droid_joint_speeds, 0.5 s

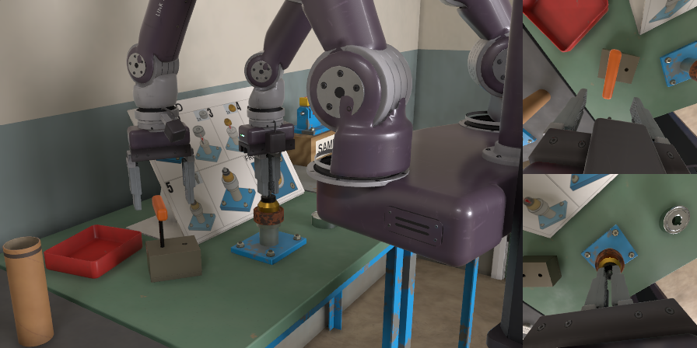R joints -38 29 27 91 -1 33 -127, 381 59 127, 0 -1 -100, -26 -97 1, 12. L joints 15 20 24 107 0 29 -39, 400 277 153, -1 0 -100, -41 -91 1, 76. Torso joints 788. Base. Camera -374 733 456, 72 -63 -29, -66 -75 -2

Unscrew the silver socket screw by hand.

[0.01, -0.01, 0.00, 0.00, 0.01, 0.01, -1.19, 0.92, 0.00, 0.00, 0.00, 0.00, 0.00, 0.00, 0.00, 0.19, 0.000, 0.000, 0.000, 0.000]
